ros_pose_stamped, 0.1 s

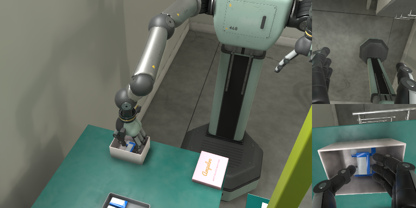R 714 -321 46, 0 0 -100, -1 100 0, 31, tips 0 -25 144, 23 26 147, 0 23 147, -23 24 147. L 409 219 300, 0 0 -100, 0 -100 0, 126, tips 0 76 145, 23 -74 147, 0 -74 147, -23 -74 147. Camera 1443 33 991, -70 -24 -67, -32 95 0
right_pose: {position: {x: 0.7142, y: -0.3214, z: 0.0459}, orientation: {x: 0.003, y: -1.000, z: 0.002, w: 0.002}}
right_gripper: {position: 0.0309}
right_thumb: {thumb_x: 0.0000, thumb_y: -0.0254, thumb_z: 0.1439}
right_index: {index_x: 0.0230, index_y: 0.0255, index_z: 0.1466}
right_middle: {middle_x: 0.0000, middle_y: 0.0232, middle_z: 0.1466}
right_ring: {ring_x: -0.0230, ring_y: 0.0242, ring_z: 0.1466}
left_pose: {position: {x: 0.4086, y: 0.2188, z: 0.2998}, orientation: {x: 1.000, y: -0.001, z: -0.002, w: 0.001}}
left_gripper: {position: 0.1261}
left_thumb: {thumb_x: 0.0000, thumb_y: 0.0757, thumb_z: 0.1449}
left_index: {index_x: 0.0230, index_y: -0.0741, index_z: 0.1465}
left_middle: {middle_x: 0.0000, middle_y: -0.0741, middle_z: 0.1465}
left_ring: {ring_x: -0.0230, ring_y: -0.0741, ring_z: 0.1465}

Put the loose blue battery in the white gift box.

right_pose: {position: {x: 0.7142, y: -0.3162, z: 0.0848}, orientation: {x: 0.030, y: -1.000, z: 0.002, w: 0.003}}
right_gripper: {position: 0.0340}
right_thumb: {thumb_x: 0.0000, thumb_y: -0.0269, thumb_z: 0.1449}
right_index: {index_x: 0.0230, index_y: 0.0261, index_z: 0.1467}
right_middle: {middle_x: 0.0000, middle_y: 0.0262, middle_z: 0.1466}
right_ring: {ring_x: -0.0230, ring_y: 0.0249, ring_z: 0.1468}
left_pose: {position: {x: 0.4081, y: 0.2190, z: 0.3001}, orientation: {x: 1.000, y: -0.001, z: -0.002, w: 0.001}}
